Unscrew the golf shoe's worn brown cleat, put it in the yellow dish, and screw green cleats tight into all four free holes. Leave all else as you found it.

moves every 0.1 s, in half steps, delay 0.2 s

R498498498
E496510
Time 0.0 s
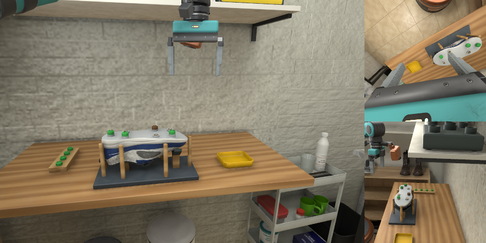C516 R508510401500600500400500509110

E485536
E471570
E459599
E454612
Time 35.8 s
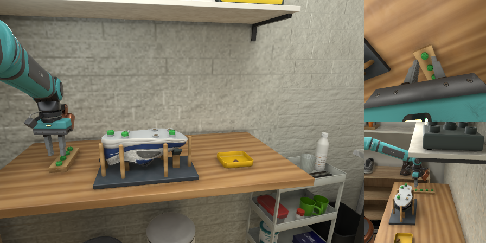C516 R388584434500600500400500498032

hold
hold
R502514498
R502530498
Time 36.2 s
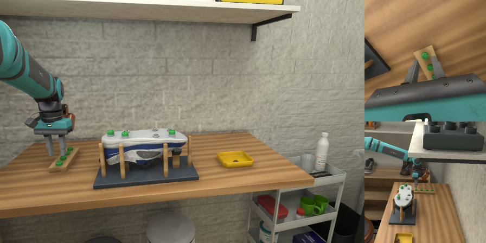C516 R388584435500600500400500498032

R500540498
R500536498
R500528496
R502520498
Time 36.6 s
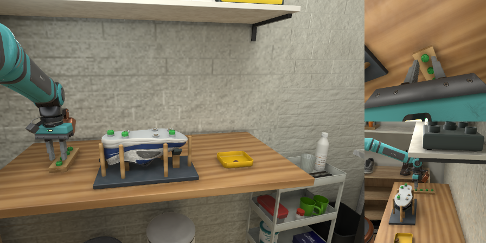C516 R388589435500600500400500498032

hold
hold
hold
R502498498500498500468
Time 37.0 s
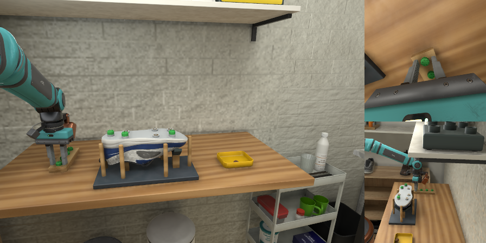C516 R388593435500600500400500498032

hold
hold
hold
hold
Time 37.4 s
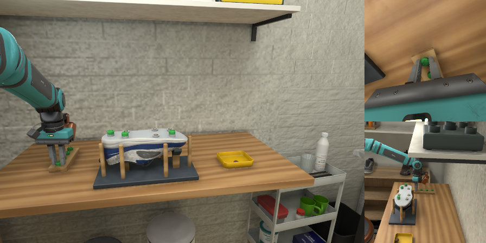C516 R388593435500600500400500498020

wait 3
R500498496
hold
hold
R502478498500496500500
R506456498500488500500
R528428499500466500500
R554410501500442500500
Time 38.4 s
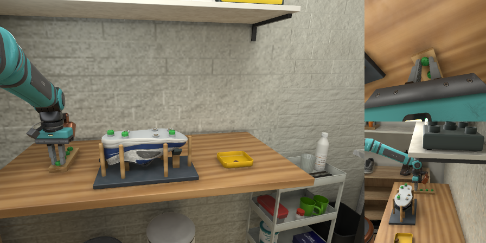C516 R388590434500600500400500495020

R586406503500422500500
R605408505500412500500
R617416504500408500500
R620416507500406500500
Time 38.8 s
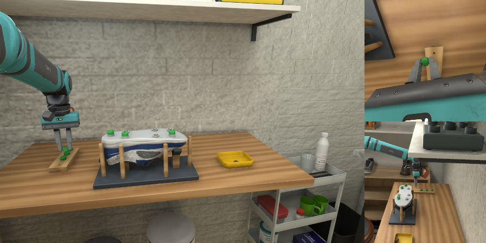C516 R401575435500600500411500455020

R621416504500406500500
R622418505501408499500
R626428504502408499500
R630440505501408497500
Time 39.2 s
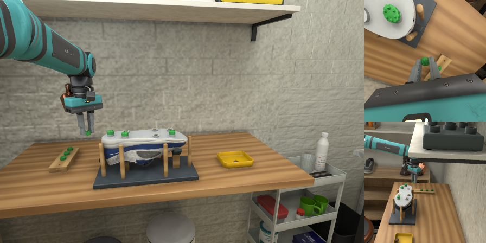C516 R422560436499600500449500414020

R637460506499406498500
R642478507500406498500
R644492507500408498500
R646498508500408498500
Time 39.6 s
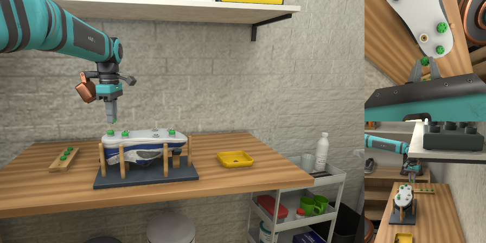C516 R445552438499600500504500400020

R645500507500408498500
R643500508501408498500
R630500505499416497500
R613498506500426497500
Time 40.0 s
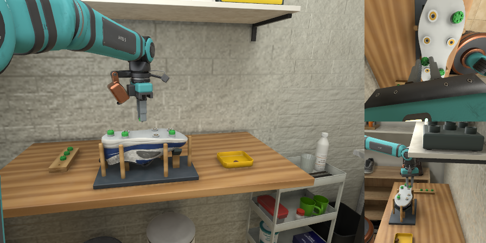C516 R471552439499600500557501418020

R584500503500446497500
R556500504500462497500
R528500501499480498500
hold
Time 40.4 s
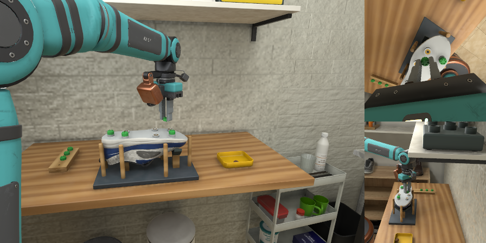C516 R487552440499600500582500443020

R502498499500498500500
hold
hold
hold
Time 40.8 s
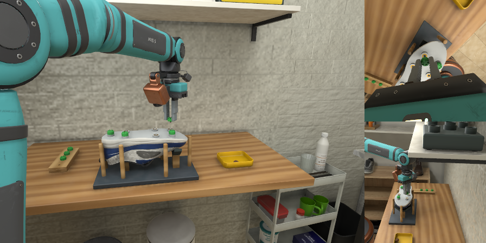C516 R490552440500600500585500448020

hold
R496498498
R495498499
hold
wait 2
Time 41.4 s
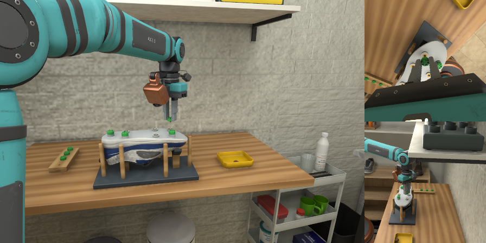C516 R489552440500600500585500448020

R499512498
R499526498
R499532498
R499528498
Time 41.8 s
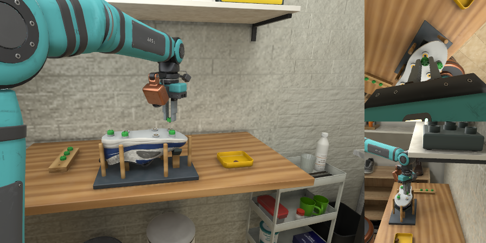C516 R489553440500600500585500448020

R498520497
R498514497500508500500
R499506498500546500500
R499502498500592500500
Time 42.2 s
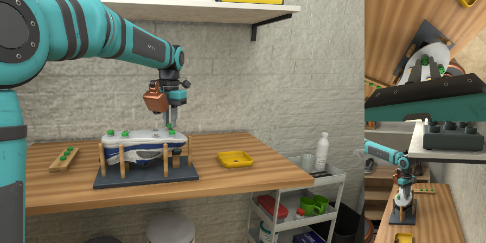C516 R489559440500600500585500447020

R499502498500624500500
R499502499500634500500
R498502499502636501500
R499502497502638501500
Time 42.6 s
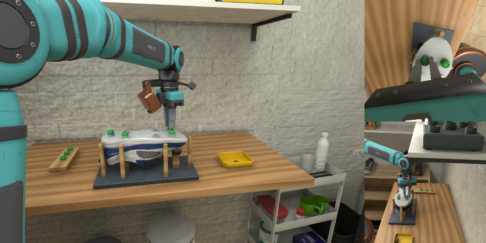C516 R489559440500600500537499407020

R498502498502638500500
R500502498502638500500
R500502498502638500500
R499502498500638500500
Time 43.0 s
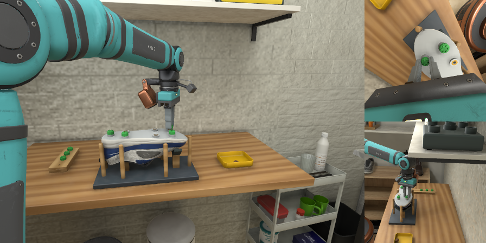C516 R489559440500600500456500410020

R499502498500638500500
R500502497500638500500
R499502497502636501500
R499502498502636501500
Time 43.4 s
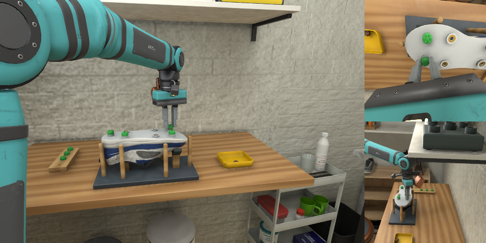C516 R489559440500600499404500473020

R500502498500638500500
R499502496500638500500
R499502496500638500500
R499502498500638500500
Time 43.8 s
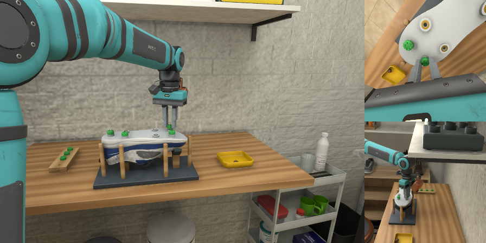C516 R489559440500600500410500544020

R500502497500638500500
R499502497500638500500
R499502497500636500500
R498502498500636502500
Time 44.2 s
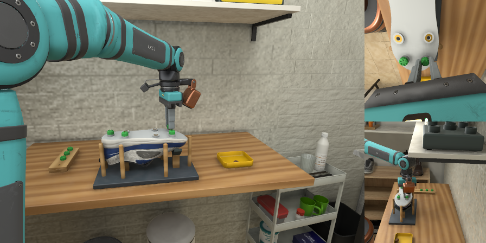C516 R489559440500600500483500599020

R498502498500636502500
R499502496500638500500
R498502496500638500500
R499502498500638500500
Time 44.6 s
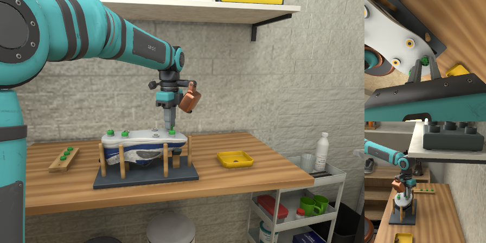C516 R489559440500600500562500579020

R500502497500638500500
R499502497500630500500
R499502498500592500500
hold
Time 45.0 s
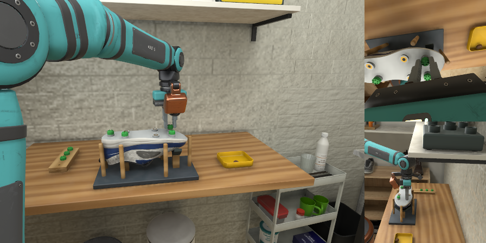C516 R489559440500600500600500508020

hold
hold
hold
R500500498500500500512
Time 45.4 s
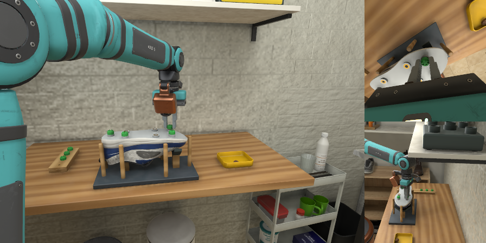C516 R489559440500600500599500488020

hold
hold
hold
R498498498500476500500
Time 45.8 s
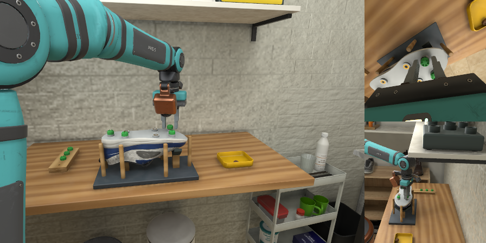C516 R489560440500600500599500488032

R498498498500432500500
R498498498500390500500
R498496498500370500500
R498496498500364500500
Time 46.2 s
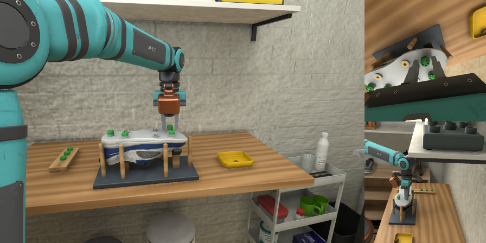C516 R489560440500600500598500521032

R499496497500364500500
R498498499500364500500
R499498499501364499500
R499498498502364499500
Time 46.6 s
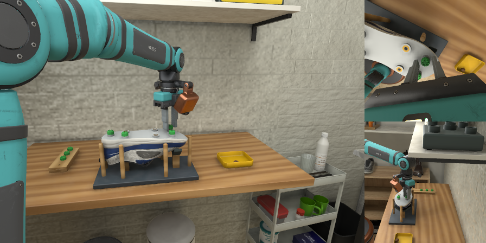C516 R489560440500600499550501586032

R499496498502364499500
R500496498500364500500
R498496498500364500500
R499498497500364500500
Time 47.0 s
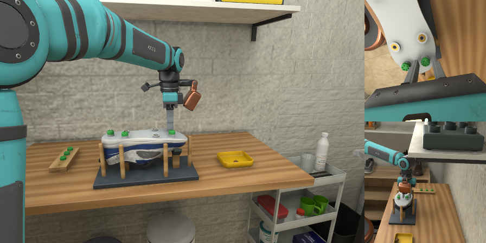C516 R489560440500600500470500595032

R498496499500364500500
R499498499500364500500
R499498498500362500500
R499498498501364502500
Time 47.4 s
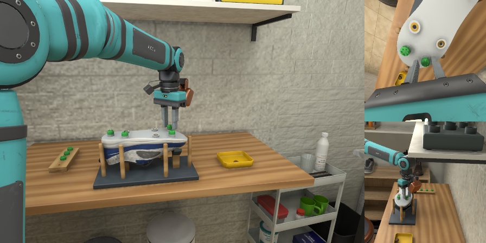C516 R489559440500600500409500541032

R500496498500364502500
R498496498500364500500
R498496498500364500500
R498496499500364500500
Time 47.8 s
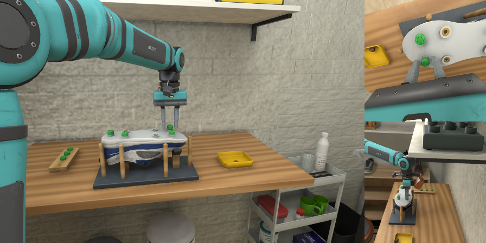C516 R489559440500600500405500470032

R498498499500364500500
R499498499500364500500
R499498498500364500500
R499496498500364500500
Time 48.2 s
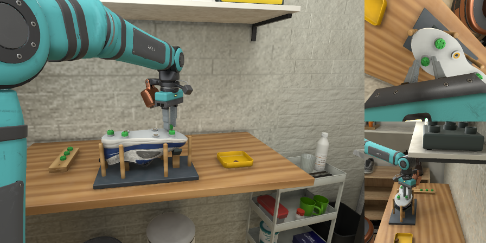C516 R489559440500600500459500409032

R500498498500364500500
R498496498500364500500
R498498499500364500500
R498498499500388500500
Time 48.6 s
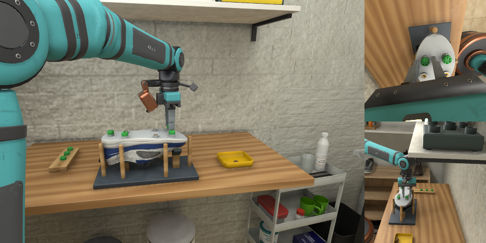C516 R489559440500600500549500413032

R499498499500432500500
hold
hold
R499498498499500498468
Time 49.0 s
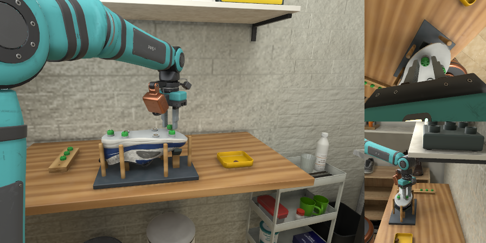C516 R489559440500600500585500447032

hold
hold
hold
R499498498500526500500
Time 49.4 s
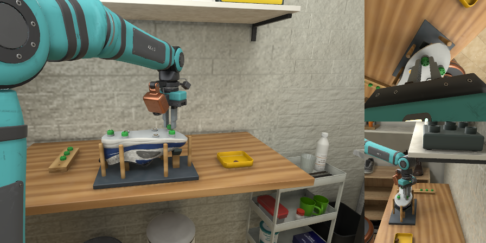C516 R489559440500600500586500448021

R499498498500570500500
R499498498500610500500
R499498498500630500500
R498498499500636500500
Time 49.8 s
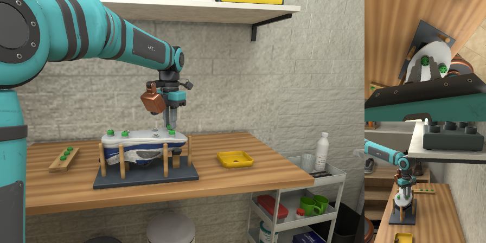C516 R489559440500600500571500429020

R499498497500636500500
R499498498502636501500
R498498498502636500500
R500498498502636500500
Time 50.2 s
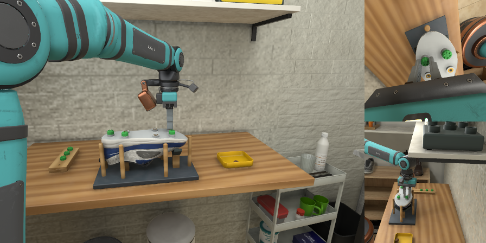C516 R489559440500600500485500401020

R499498498500636500500
R499498498501636502500
R499498499501636501500
R499498497503636499500
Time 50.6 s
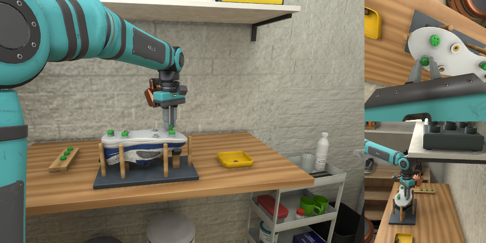C516 R489559440500600499417500445021

R499498497500636500500
R498498498500638500500
R498498498500638500500
R498498499500636500500
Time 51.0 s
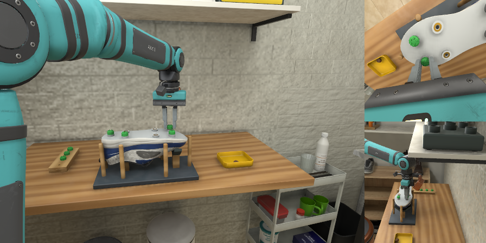C516 R489559440500600500401500514020

R499498498500636500500
R499498498500636500500
R498498499500636500500
R498498499500636500500
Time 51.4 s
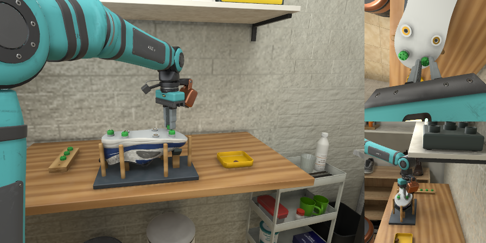C516 R489559440500600500454500589020

R499498498502636501500
R498498498502636500500
R498498498502636500500
R497500499500636500500
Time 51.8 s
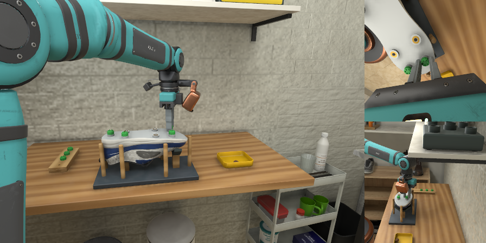C516 R489560440500600500525500597020

R499500498500636500500
R499498499500636500500
R498498499500636500500
R498498499500612500500
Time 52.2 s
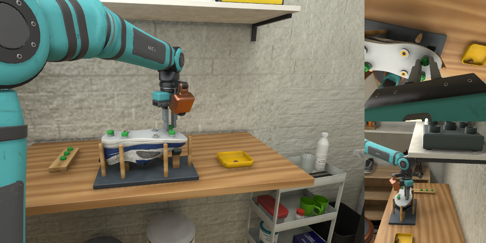C516 R489560440500600500589500546020

R498498500500568500500
hold
hold
R500498498502500500500
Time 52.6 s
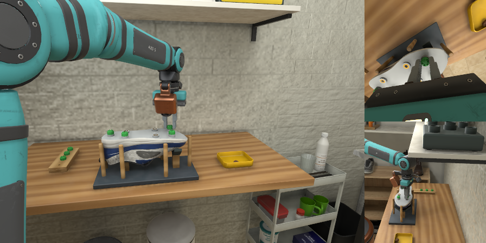C516 R489560440500600499599500488020

hold
hold
R498498498500500500512
hold
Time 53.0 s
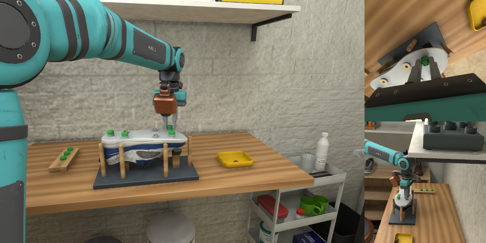C516 R489560440499600500599500487020

hold
R500498498
R500498498502496498500
R500498498502462500500
R498496498500416500500
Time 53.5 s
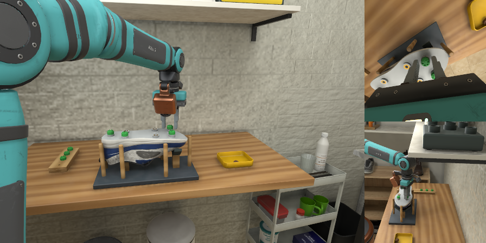C516 R489560440499600500599500487032

R498498498500380500500
R498498500500368500500
R499498498500364500500
R499496497500364500500
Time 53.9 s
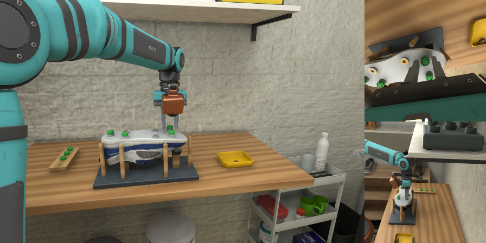C516 R489560440500600500596500527032

R500496497501364498500
R499496498502364499500
R499498498502364499500
R498498499500364500500
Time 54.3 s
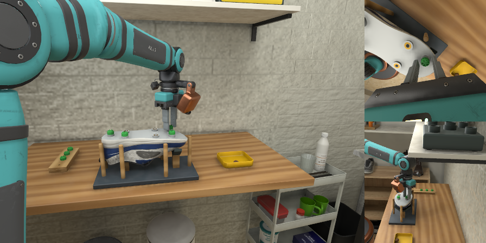C516 R489560440500600499545501589032

R498498498500364500500
R498496498500364500500
R499498497500364500500
R499498497500364500500
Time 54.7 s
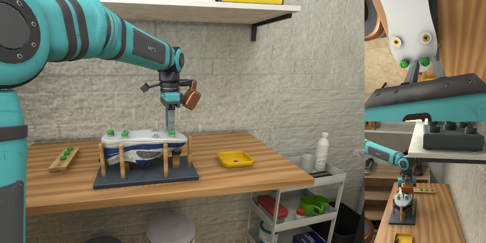C516 R489560440500600500464500593032

R499498499501364501500
R499496498501364502500
R499496498500364500500
R500498498500364500500
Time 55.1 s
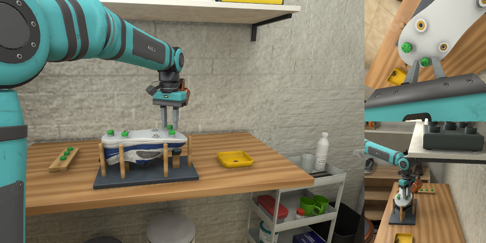C516 R489560440500600500406500535032

R498498498500364500500
R498498499500364500500
R498496499500364500500
R498496499500364500500
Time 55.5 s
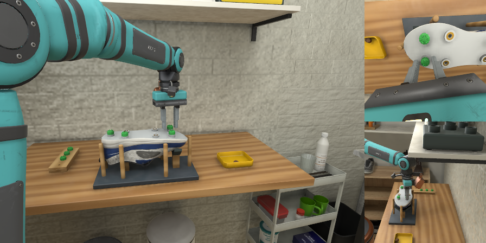C516 R489560440500600500416500445032

R500498497500364500500
R499498498500364500500
R499498498500364500500
R498498498500364500500
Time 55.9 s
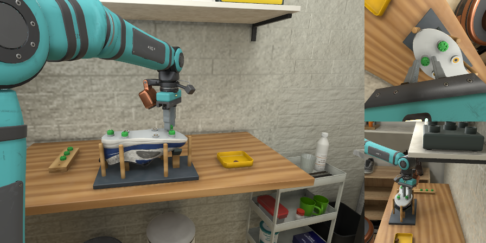C516 R489560440500600500474500403032

R498498498500364500500
R499498497498366499500
R498496499498400499500
R499498499500446500500
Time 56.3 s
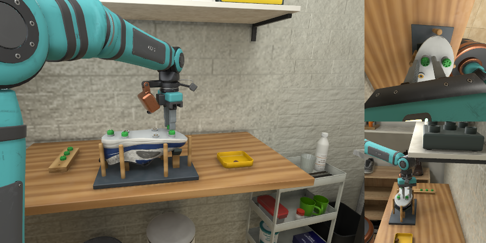C516 R489560440500600501555500416032

hold
R499498498500498500468
hold
hold
